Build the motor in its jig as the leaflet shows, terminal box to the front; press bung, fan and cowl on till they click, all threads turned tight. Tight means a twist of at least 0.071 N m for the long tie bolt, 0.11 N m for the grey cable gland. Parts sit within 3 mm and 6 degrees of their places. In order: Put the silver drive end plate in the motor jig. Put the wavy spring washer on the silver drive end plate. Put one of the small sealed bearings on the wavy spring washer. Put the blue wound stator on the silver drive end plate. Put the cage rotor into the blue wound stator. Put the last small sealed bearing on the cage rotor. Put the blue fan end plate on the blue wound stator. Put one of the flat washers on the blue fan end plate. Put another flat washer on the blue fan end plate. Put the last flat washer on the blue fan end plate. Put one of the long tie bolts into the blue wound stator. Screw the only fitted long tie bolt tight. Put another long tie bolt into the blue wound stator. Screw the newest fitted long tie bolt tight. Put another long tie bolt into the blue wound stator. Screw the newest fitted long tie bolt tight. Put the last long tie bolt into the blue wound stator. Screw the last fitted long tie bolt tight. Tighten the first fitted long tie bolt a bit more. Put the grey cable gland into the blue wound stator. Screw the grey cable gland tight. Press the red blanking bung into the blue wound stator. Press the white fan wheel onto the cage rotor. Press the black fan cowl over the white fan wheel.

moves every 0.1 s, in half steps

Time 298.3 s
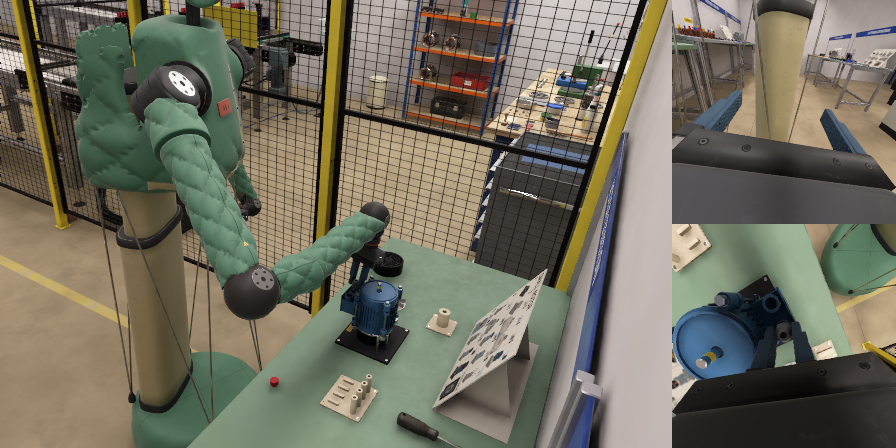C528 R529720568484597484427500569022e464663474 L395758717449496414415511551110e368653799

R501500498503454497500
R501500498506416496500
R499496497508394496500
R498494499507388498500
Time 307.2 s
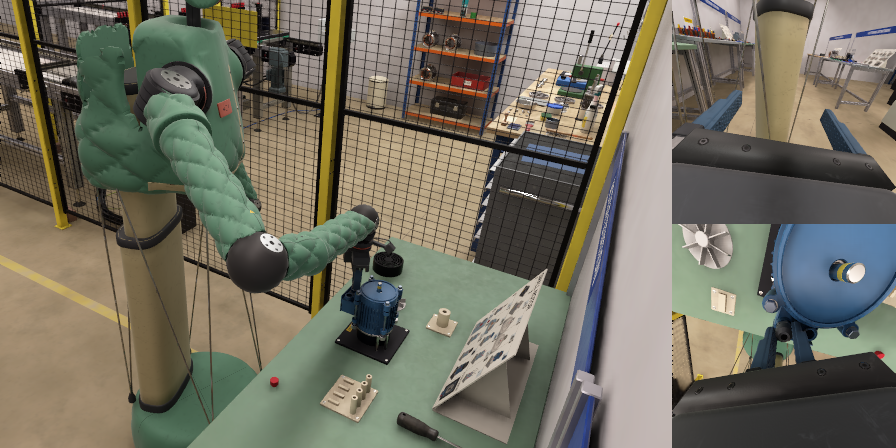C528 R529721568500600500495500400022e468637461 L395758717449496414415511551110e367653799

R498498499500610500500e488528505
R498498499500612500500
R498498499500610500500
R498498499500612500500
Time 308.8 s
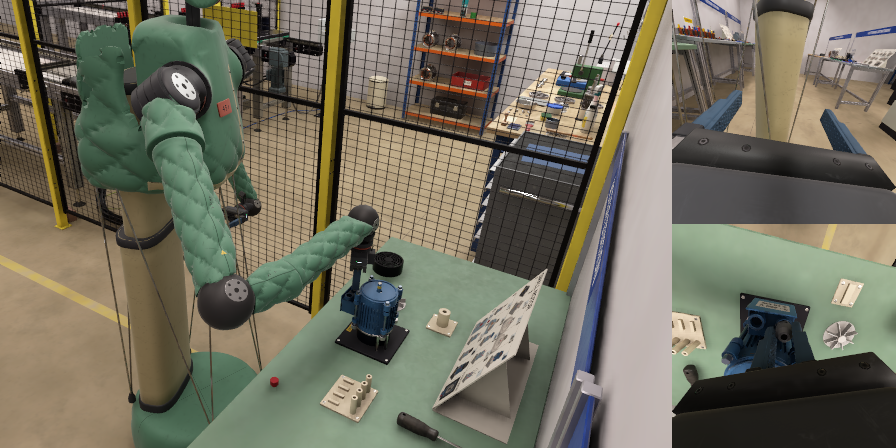C528 R529721568499600500518500598022e452667469 L395758717449496414415511551110e367653799

R500498500500612500500
R500498500500614500500
R500498500500612500500
R498498499500604500500e481542527
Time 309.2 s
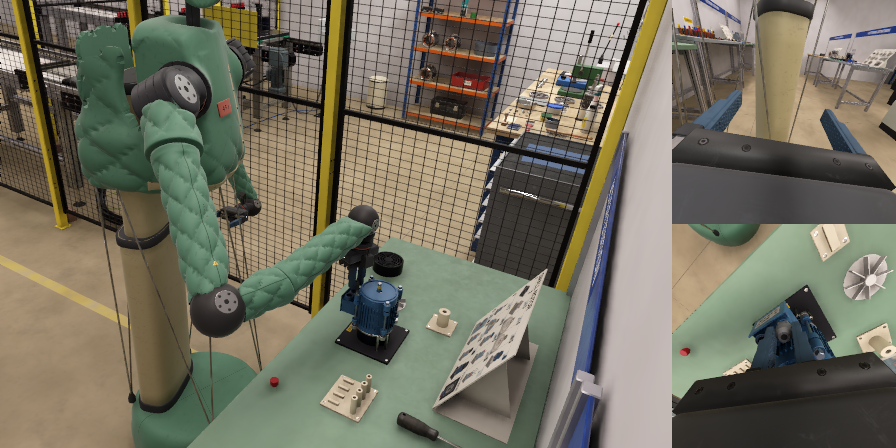C528 R529721568500600500584500555022e446677474 L395758717449496414414511551110e368653799

R498498499500566500500
R498498499500526500500
hold
hold
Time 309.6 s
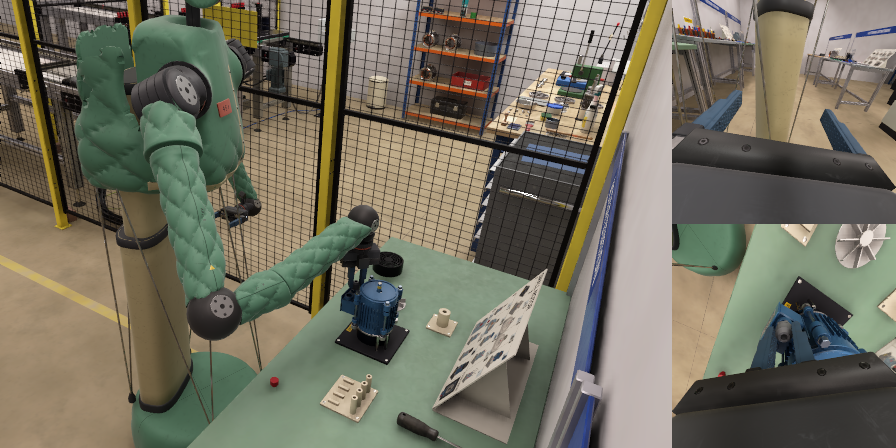C528 R529721568500600500596500527022e444680476 L395758717449496414415511551110e368653799

R498498499500498500510
R499498497500490500509
R499498497500452500500
R498496499500410500500
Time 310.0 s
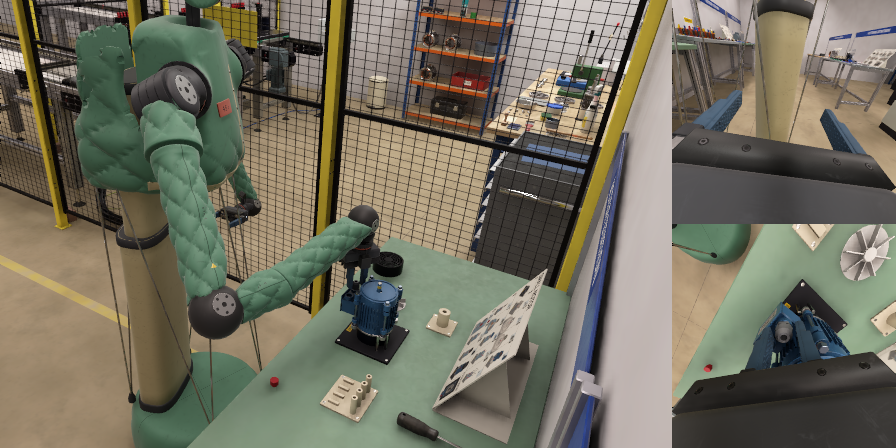C528 R529721568500600500587500549031e445678475 L395758717449496414414511551110e368653799

R499496497500388500500
R499496497500382500500
R497496497500382500500
R496496499502384501500
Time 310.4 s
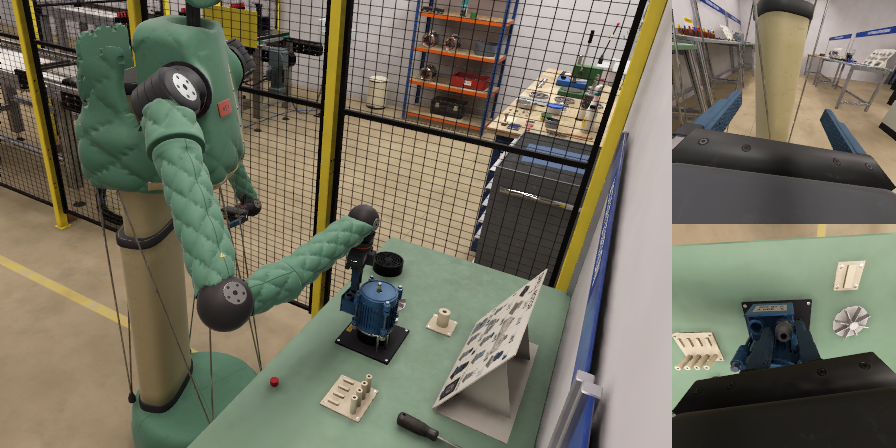C528 R529721568500600499521501598031e451668469 L395758717449496414415511551110e368653799

R498496499502384501500
R499496497500382500500
R499496497500382500500
R496496499502382501500
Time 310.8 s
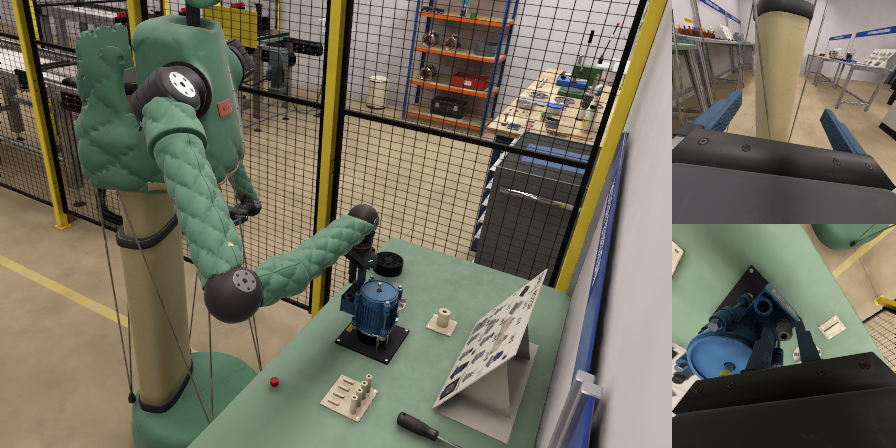C528 R529720568500600499439501579031e456659466 L395758717449496414415511551110e368653799

R498496499502384501500
R499498497502386501500
R499498497500382500500e524458491
R499496497500384500500
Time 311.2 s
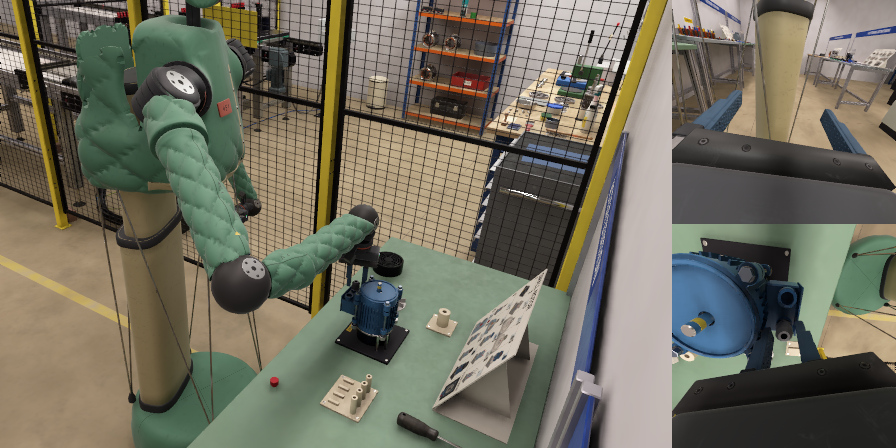C528 R529720568500600499400500505031e461651464 L395758717449496414414511551110e368653799

R498496499500382500500
R496498499502384501500
R496498499502384501500
R498496499502384501500
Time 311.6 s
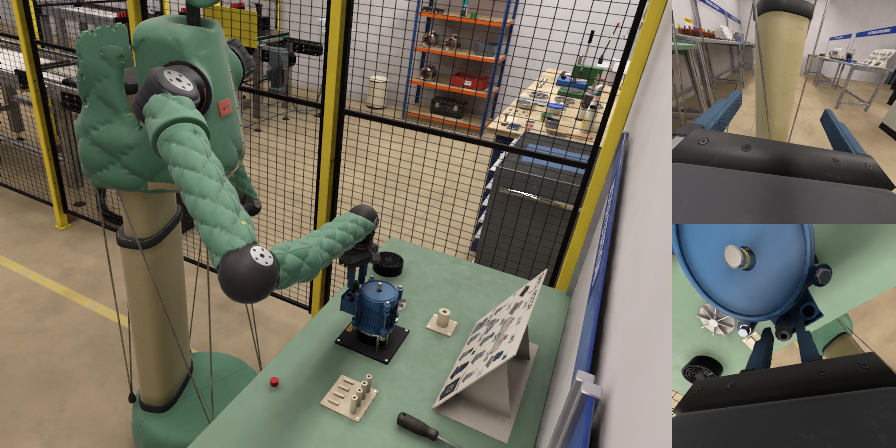C528 R529720568500600500430500428031e465643462 L395758717449496414414511551110e367653799

R498496499500384500500
R498498499500384500500e525464500
R498498499500382500500
R499496497500384500500
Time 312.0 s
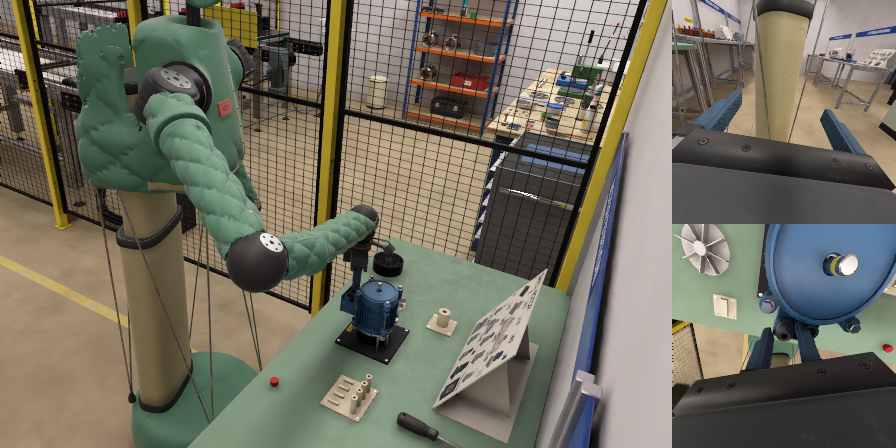C528 R529720568501600500509500400031e469636461 L395758717449496414415511551110e367653799

R499496497500382500500
R498498499500392500500
R498498499500430500500
R498498499500474500469
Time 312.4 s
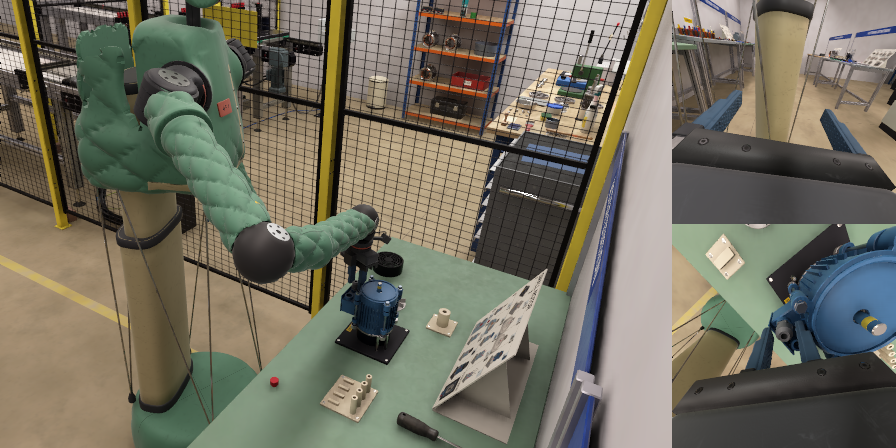C528 R529720568500600500565500424031e472630461 L395758717449496414415511551110e367653799

hold
R497498497500506500500
R497498497500546500500
R496498499500590500500
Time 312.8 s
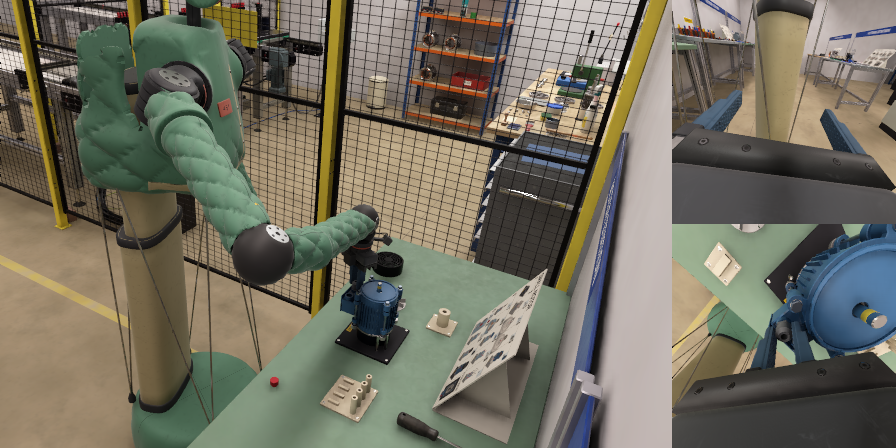C528 R529720568500600500548500412022e471631461 L395758717449496414414511551110e367653799

R496498499500614500500e487530502
R496498499500616500500
R496498499500616500500
R496498499500616500500
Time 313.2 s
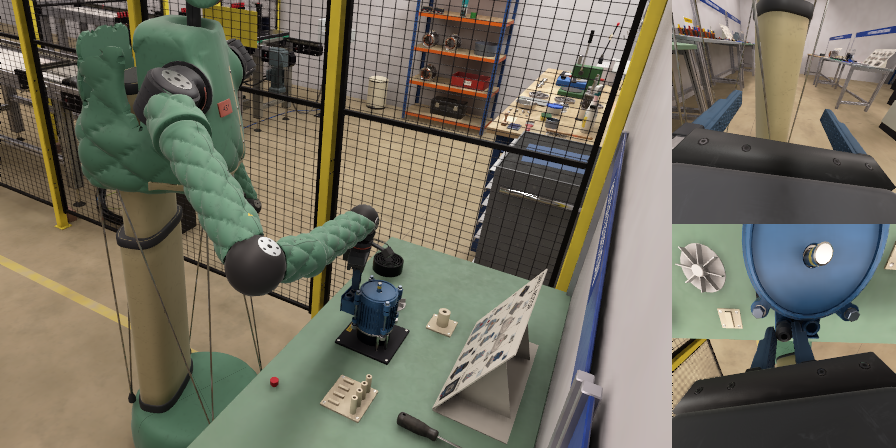C528 R529721568500600500467500406022e468638461 L395758717449496414415511551110e367653799

R496498499500614500500
R498498499500616500500
R498498499500616500500e487532506
R498498499500616500500
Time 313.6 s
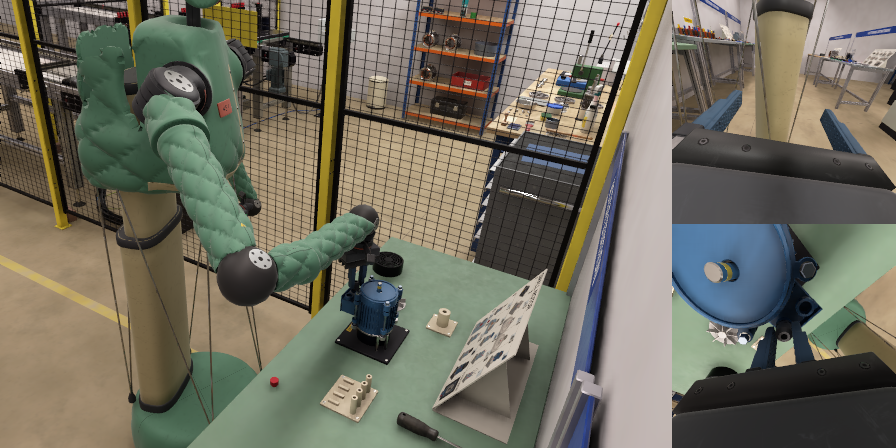C528 R529721568500600500407500462022e464645462 L395758717449496414415511551110e367653799

R498498499500616500500
R498498499500614500500
R498498499500614500500
R498498499500614500500
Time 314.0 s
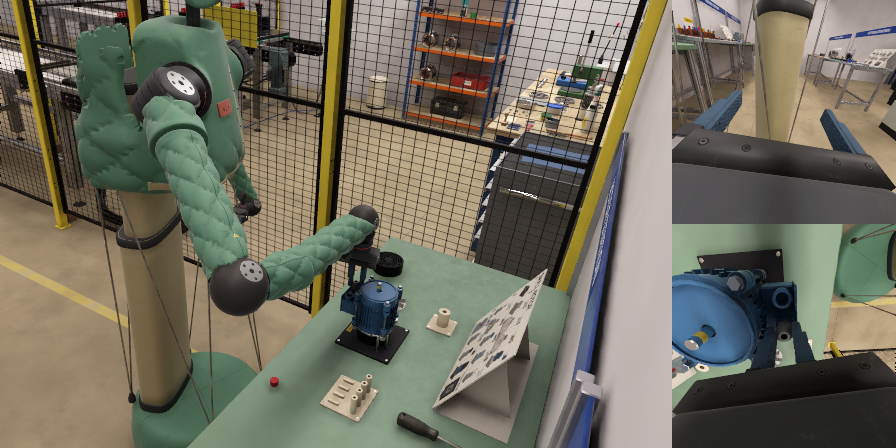C528 R529721568500600500410500544022e460652464 L395758717449496414415511551110e367653799

R498498499500616500500
R500498500500614500500
R500498500500614500500
R500498500501614498500e482536515
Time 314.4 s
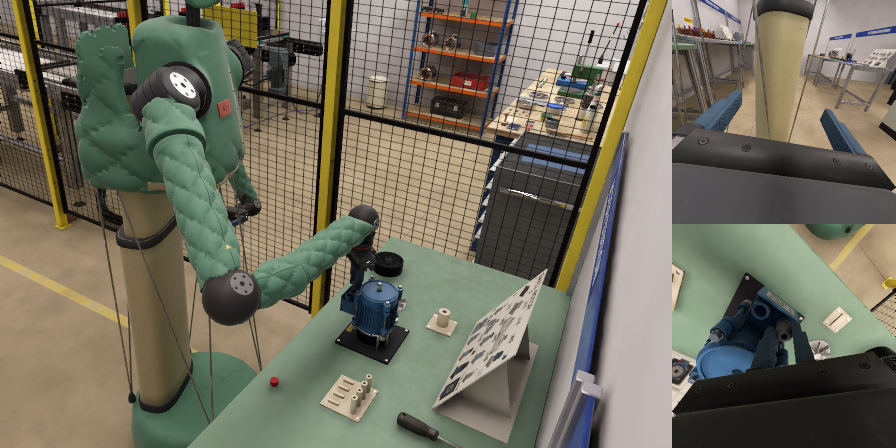C528 R529721568499600500473500596022e455661466 L395758717449496414415511551110e367653799

R500498500501614498500
R500498500500614500500
R500498500500616500500
R500498500498612499500
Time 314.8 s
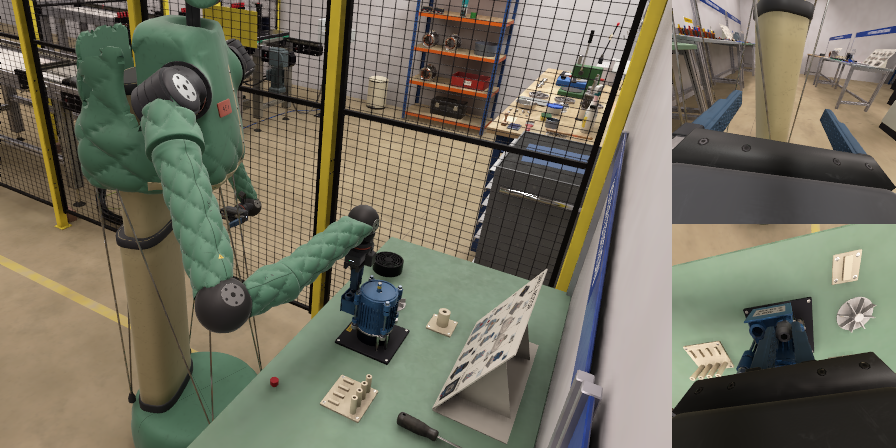C528 R529721568499600500553500585022e450669470 L395758717449496414414511551110e368653799

R501498498498596499500
R501498498500576500500
R499498497500570500500
R499498497500562500500
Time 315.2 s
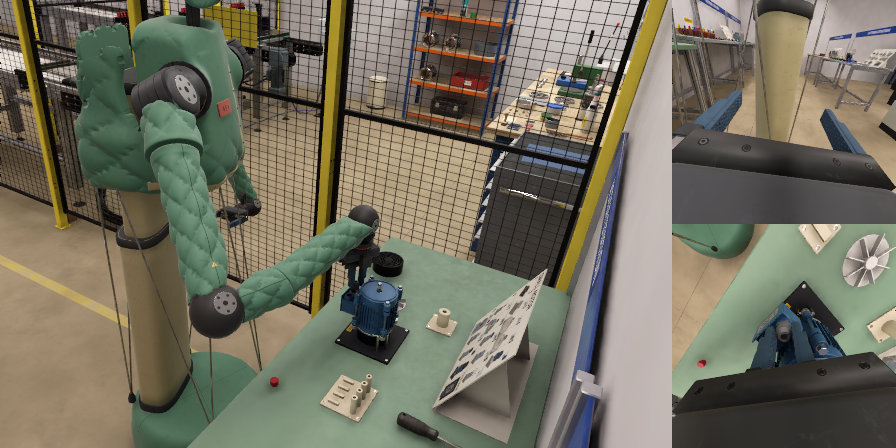C528 R529721568499600500590500544022e446677474 L395758717449496414414511551110e368653799

R499498497500540500500
hold
hold
hold
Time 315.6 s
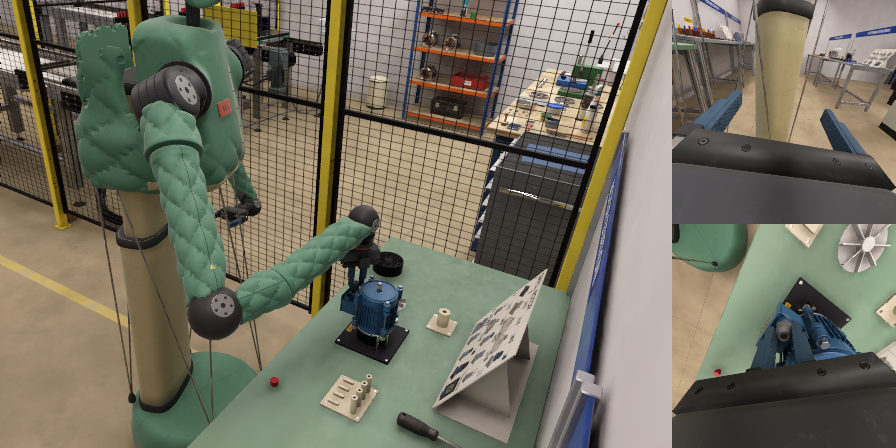C528 R529721568499600501595500532022e445679475 L395758717449496414415511551110e368653799

R498498499498522499500
R498498499498540499500
R498498499500532500500
hold
